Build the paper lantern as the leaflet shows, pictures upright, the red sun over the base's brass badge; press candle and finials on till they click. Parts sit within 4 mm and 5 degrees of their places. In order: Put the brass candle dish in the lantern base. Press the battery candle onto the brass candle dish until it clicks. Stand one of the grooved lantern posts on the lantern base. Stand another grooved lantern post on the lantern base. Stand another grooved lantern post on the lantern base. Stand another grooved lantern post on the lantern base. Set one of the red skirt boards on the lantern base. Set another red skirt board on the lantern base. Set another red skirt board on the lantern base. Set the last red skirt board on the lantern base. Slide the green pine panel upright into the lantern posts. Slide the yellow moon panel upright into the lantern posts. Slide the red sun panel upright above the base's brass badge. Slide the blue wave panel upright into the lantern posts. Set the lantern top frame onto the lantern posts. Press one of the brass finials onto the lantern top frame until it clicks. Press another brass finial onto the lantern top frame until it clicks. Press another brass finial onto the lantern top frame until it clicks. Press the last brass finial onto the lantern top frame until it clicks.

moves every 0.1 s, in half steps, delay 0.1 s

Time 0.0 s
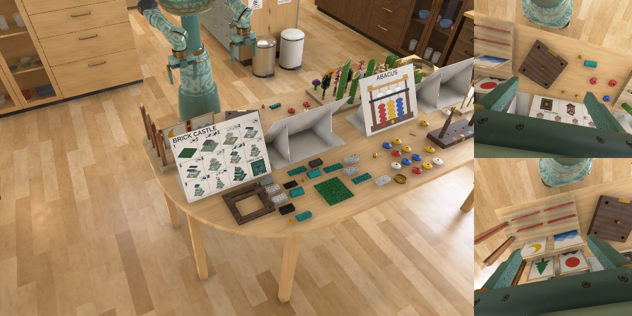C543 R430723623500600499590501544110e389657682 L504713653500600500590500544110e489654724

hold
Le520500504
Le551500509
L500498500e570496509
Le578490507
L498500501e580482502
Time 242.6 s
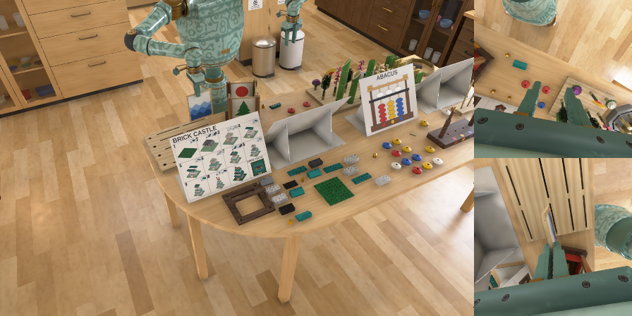C543 R447730608501600499451501587004e380674632 L569723713500600500580500560040e588676783

R558424543501454502500
R568434550501446502500
R573438552500442500500
R571440553500444500500
R572438555500442500500
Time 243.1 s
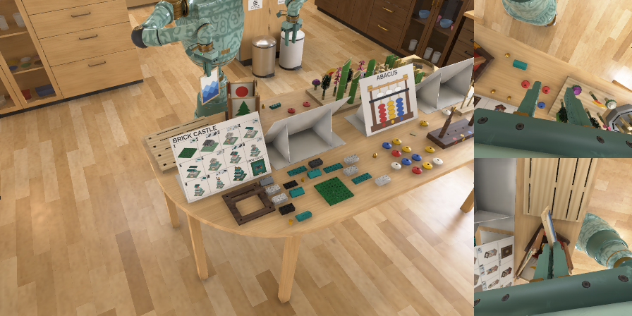C543 R464711620500600499417500556004e396668626 L569723713500600500580500560040e588676783

R569440553502442499500
R566450550502442499500
R558462544500444500500
R536490526500456500500
R514514512500468500500
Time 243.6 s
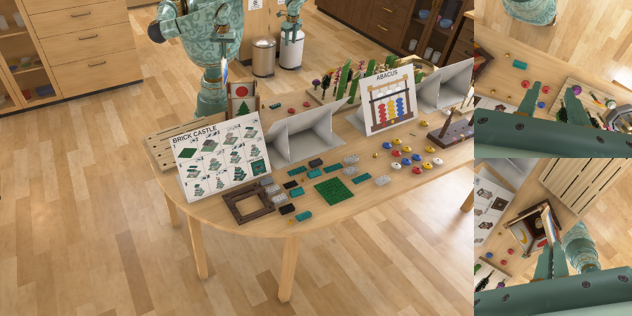C543 R482698632500600499400500506004e414663624 L569723713500600500580500560040e588676783

R503516503499482498500
R500504500499494498500
hold
hold
R501516497503500501500
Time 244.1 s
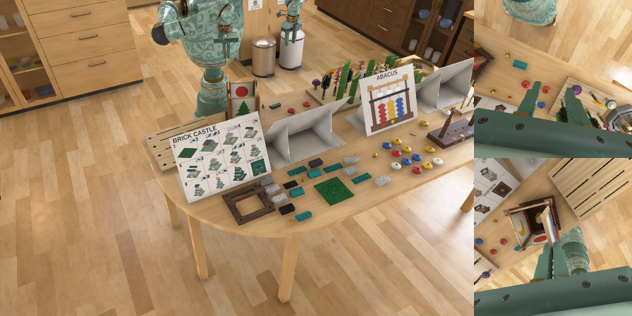C543 R483700633500600499400500495004e414665624 L569723713500600500580500560040e588676783

R502530493
R503536495
R502530499
R499518503
R498506501
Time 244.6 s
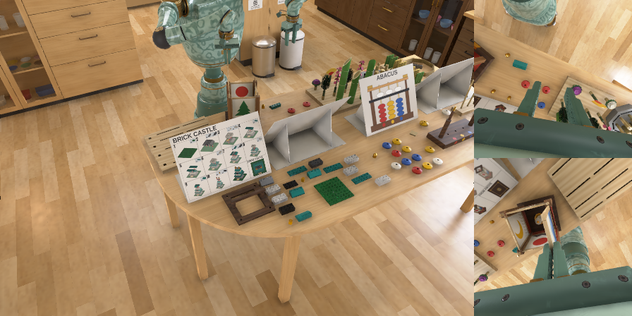C543 R483708632499600501400500495004e414670624 L569723713500600500580500560040e588676783

hold
hold
hold
R500502500
R500508500
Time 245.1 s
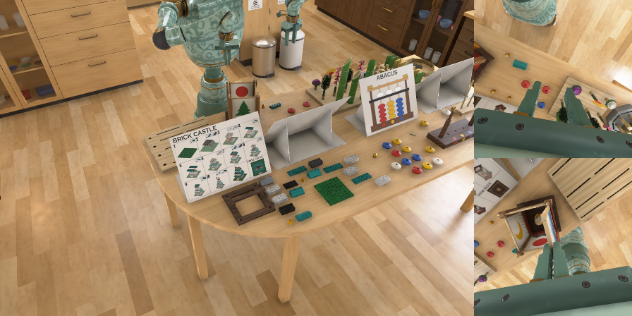C543 R483708632500600501400500495004e414671624 L569723713500600500580500560040e588676783

R500512500
R501510502
R499510503
R498512501
R498512501
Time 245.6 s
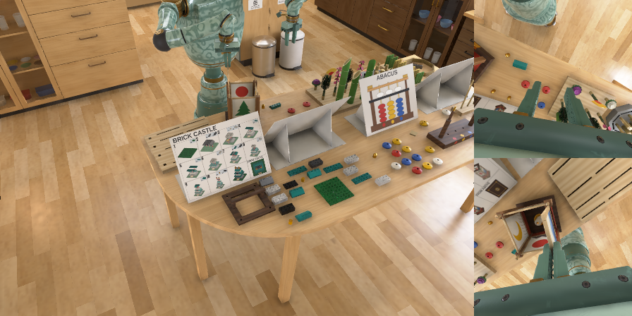C543 R483712632500600501400500495004e414673624 L569723713500600500580500560040e588676783

R500510500
R500506500
hold
hold
R498524501500500500508
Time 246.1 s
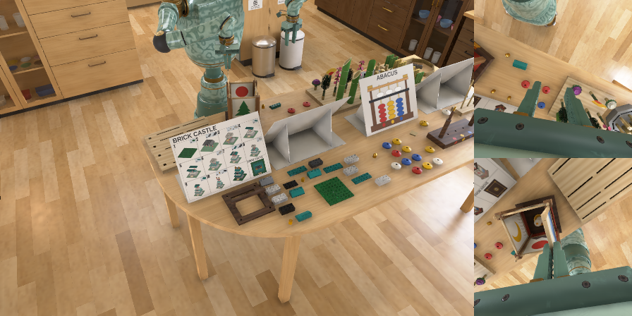C543 R483713632500600501400500495004e414674624 L569723713500600500580500560040e588676783

R498550501e498544507
R500564500
R500566500
R501568502
R501566502
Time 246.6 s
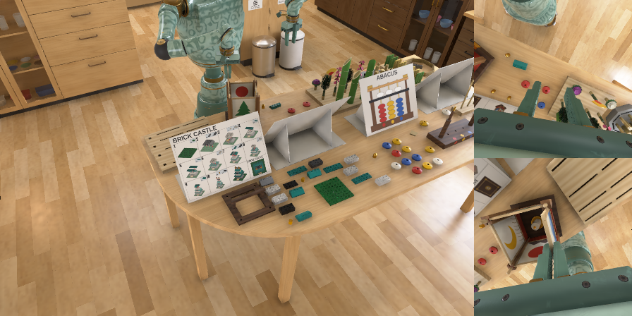C543 R483730632499600501400499495005e413687627 L569723713500600500580500560040e588676783

R500566500500500500508
R498564501
R498556501
R498546501
R500532500
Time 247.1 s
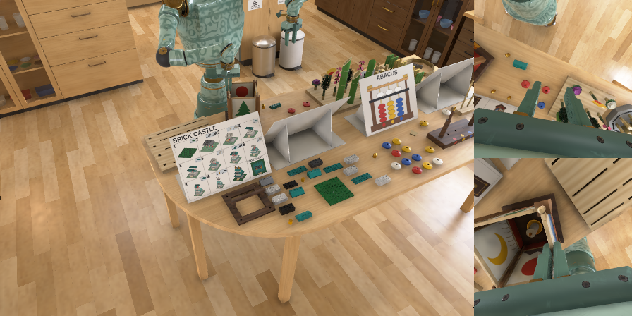C543 R483746632499600501400499494005e412697631 L569723713500600500580500560040e588676783

R500522500499502498513
R500512500
hold
hold
hold
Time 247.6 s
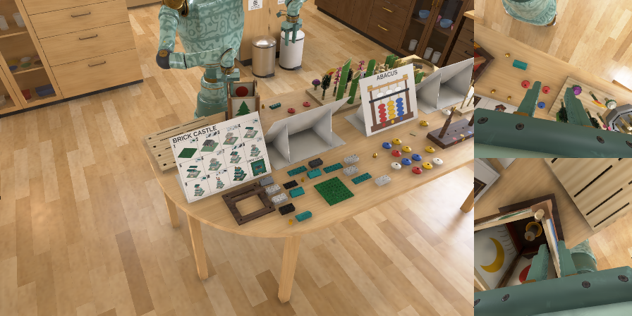C543 R483749632500600501400500495018e412699632 L569723713500600500580500560040e588676783

hold
R499466503498498501500 L486484481
R499434503498500501500e505466484 L473468462
R498420501500506500500e504452480 L463454449
R496420501501516502500e504446480 L459452444
R494438502501536502500 L465458450
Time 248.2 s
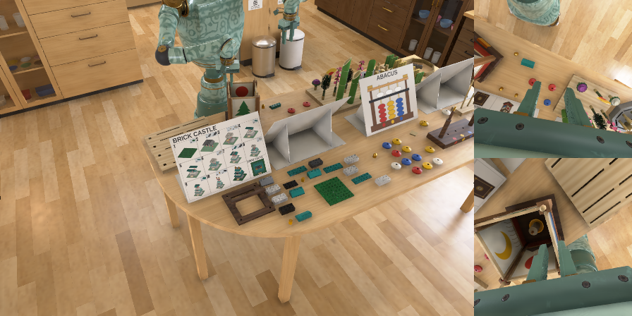C543 R483734632500600500400500500018e412690628 L562714703500600500580500560040e589672769

R493464504501556502500 L475470466
R493476504500566500500 L486484483500500500500
R493478504500568500500
R492480502500566500500 L500498500
R492478502500568500500
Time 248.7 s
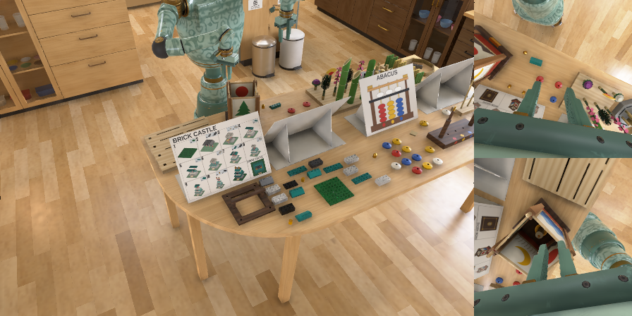C543 R481726633500600500417500555018e411680625 L559710698500600500580500560040e588669763

R490478503502568499500
R493478504502566499500
R493478504500568500500e495476497
R492480502500568500500
R490480503500566500500
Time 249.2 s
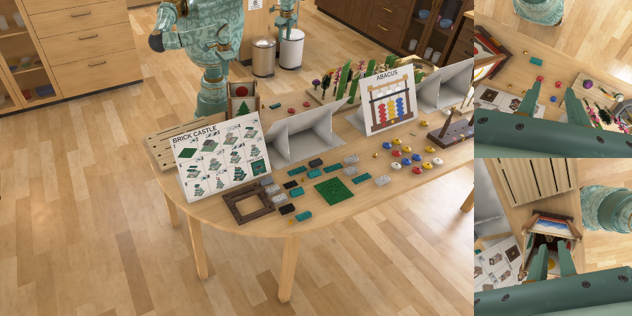C543 R479721634500600500466500594018e408673624 L559710698500600500580500560040e588669763

R490480503500566500500
R493478504500566500500
R492478502500566500500
R492478502502568499500
R490480503502568499500
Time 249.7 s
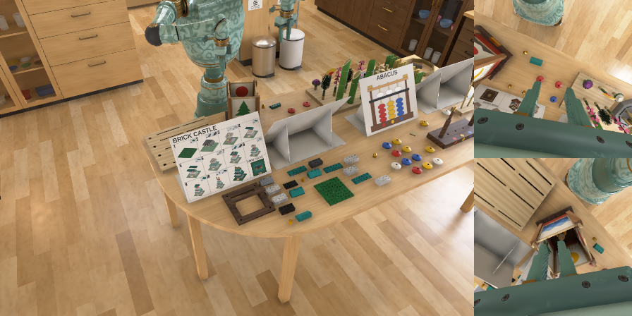C543 R477715634500600500528500596018e406664624 L559710698500600500580500560040e588669763

R491480505500566500500
R493480504500564500500
R495482504500554500500
R494486502500544500500
R494490502500530500500
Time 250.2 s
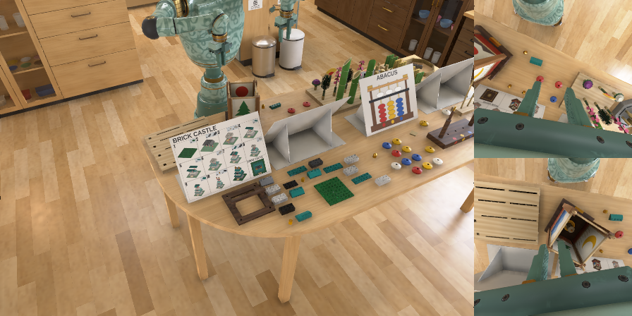C543 R475711635500600499573500568018e404657625 L559710698500600500580500560040e588669763

R496492501500520500500
R498496501500510500500
hold
hold
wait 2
B499497502
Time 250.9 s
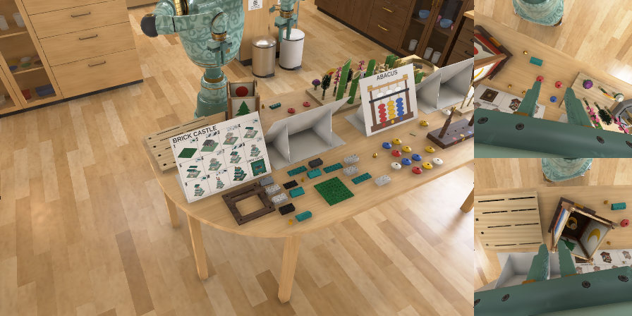C543 R475710635500600499580500561018e404656625 L559710698500600500580500560040e588669763

B498494503
B497491504
B495487505
B494484506
B493481507
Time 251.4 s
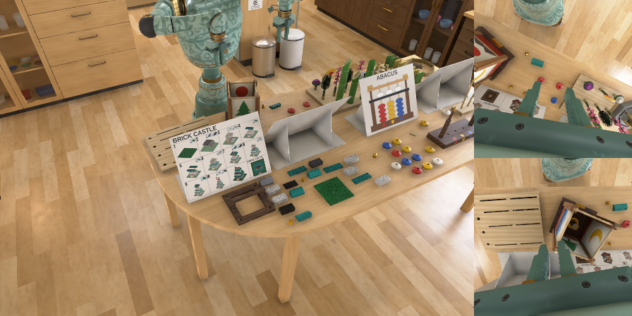C543 R472710634500600499579501562018e400656622 L555710698500600500579500561040e582669763

B492478509
B491476510
B490472511
B490470512
B489467513
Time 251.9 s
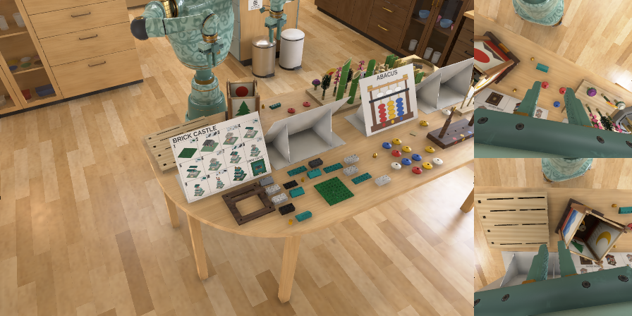C543 R463710631500600499576501565018e391656616 L543710698500600500577500564040e567669763

B488465514
B487462515
B486460516
B485458516
B484456517
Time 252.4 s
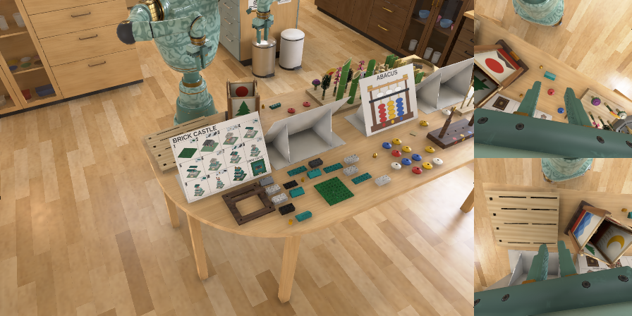C543 R449710624500600499573501569018e378656605 L525710696500600500573500568040e545669763

B484455518
B484453519
B484452519
B483450519
B483450519
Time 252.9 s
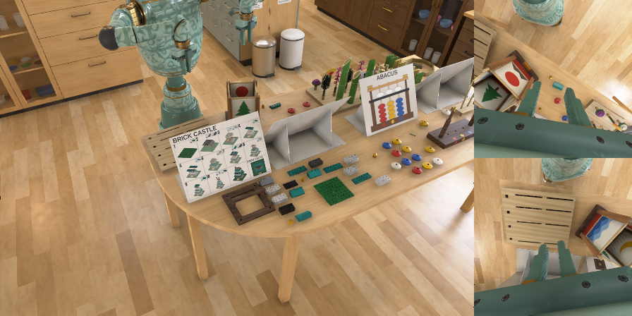C543 R432710615500600499568501574018e362656591 L503710692500600500568500573040e518669760

B483450520
B482448521
B482448521
B482448520
B482448520
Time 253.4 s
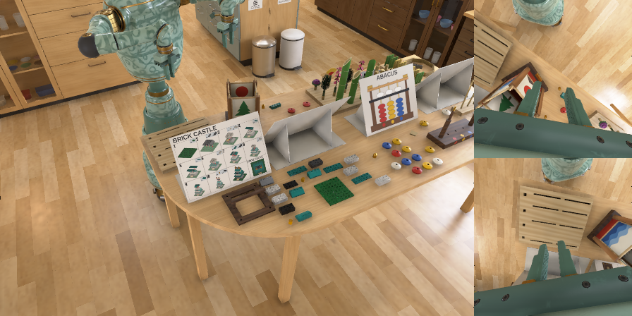C543 R414710604500600499562501579018e347656574 L480710686500600500562500578040e489669755

B482449520
B483450520
B483450520
B483452519
B483452519
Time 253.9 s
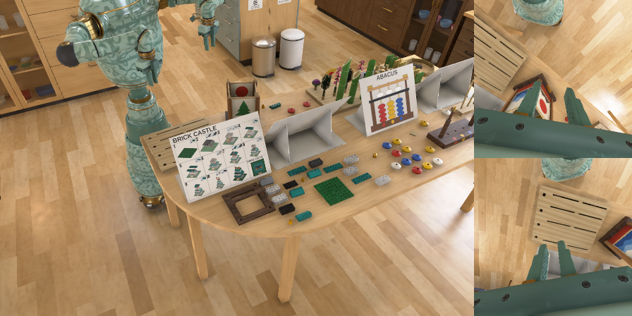C543 R398710591500600499556501583018e333656557 L457710678500600500556500583040e461669748

B484454518
B485455518
B485457517
B485458516
B487461515
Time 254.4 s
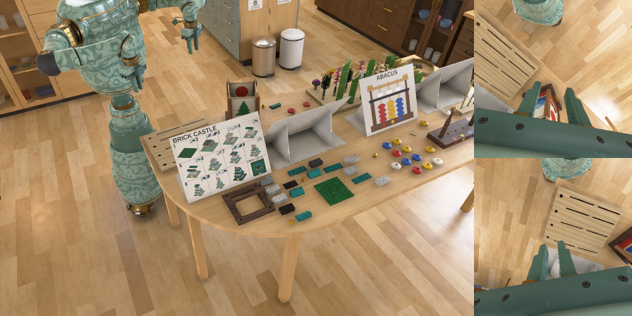C543 R384710579500600499550500587018e321656541 L437710670500600500550500586040e437669740

R501498502 B488463515
B488466514
B488468513
B490471511
B491473510
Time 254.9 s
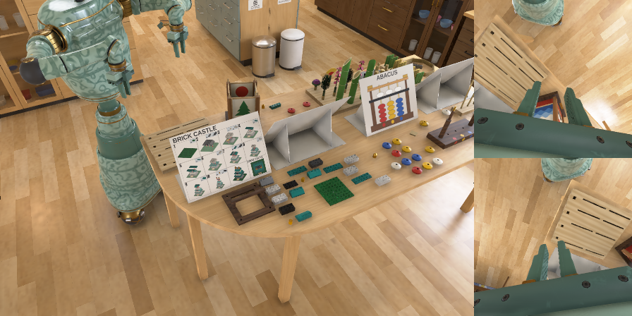C543 R374710570500600499545500589018e314656529 L422710663500600500546500589040e419669733

B491476509
B492479508
B494482507
B495486506
B496489505
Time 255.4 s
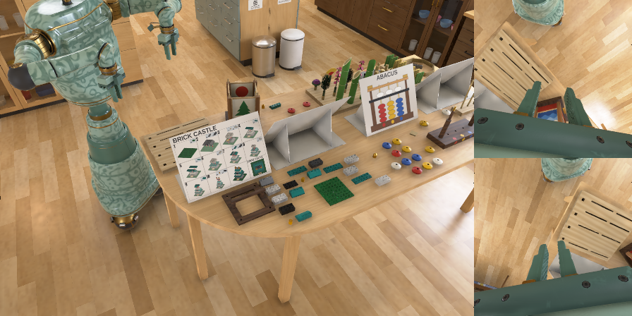C543 R368710563500600499543500590018e309656521 L413710658500600500543500590040e409669728

B497492503
B498495502
hold
B500496503
B501491508
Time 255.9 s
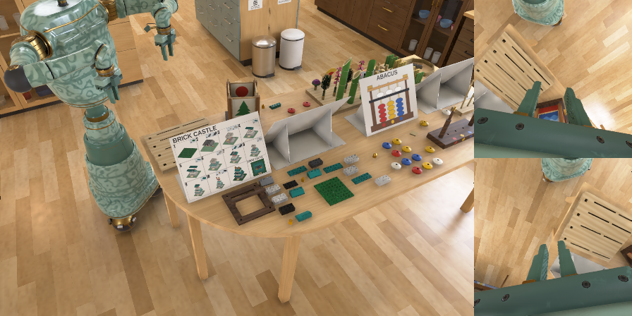C543 R366710562500600499542500591018e309656519 L410710656500600500542500591040e406669727

B502485514
B503480519
B503475524
B504469529
B505464534
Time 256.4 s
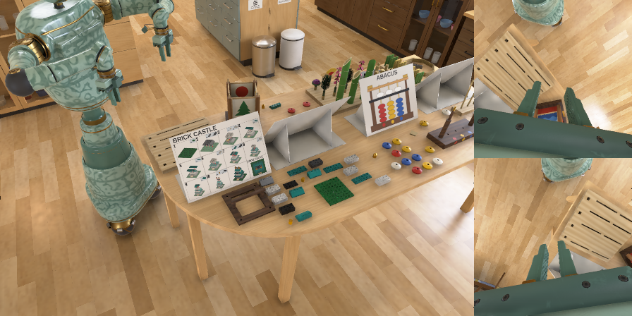C543 R369710556500600499535501594018e316656508 L407710654500600500536500593040e396669724

B506459539
B507455543
B507451546
B508447550
B508444553
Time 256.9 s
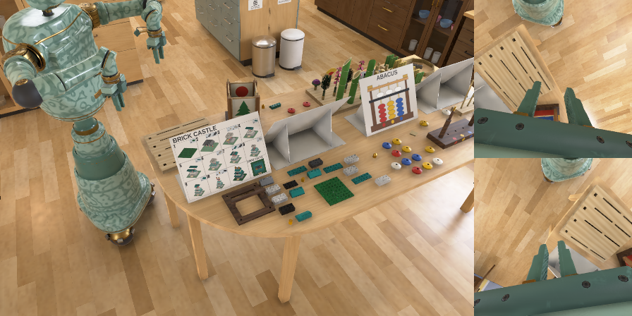C543 R377710546500600499520501598018e333656489 L399710648500600500521500598040e377669715

B509441555
B509440556
B510437559
B510438559
B511436561
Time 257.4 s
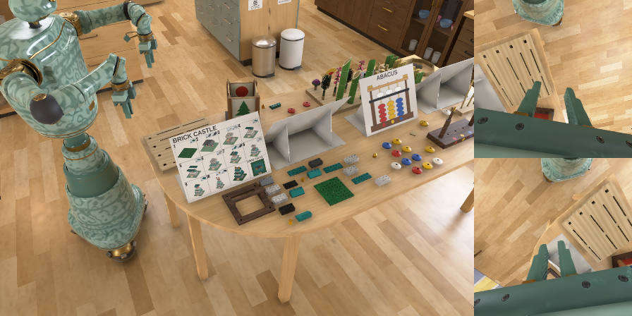C543 R390710533500600499499501600018e359656468 L390710637500600500500500600040e354669698

B510436561
B510437560
B510438558
B510439557
B509442555
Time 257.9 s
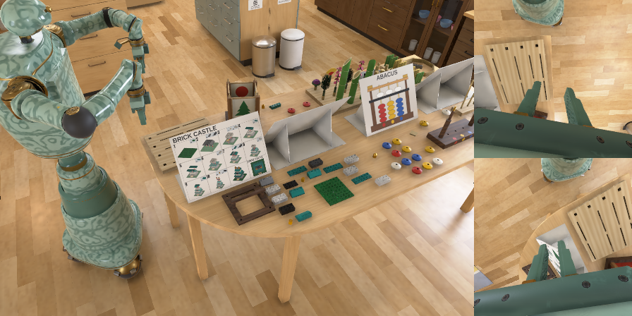C543 R409710522500600500475501597018e391656452 L383710623500600500475500597040e335669675

B508445552
B508448549
B507450547
R500500500 B506455542
B506460537
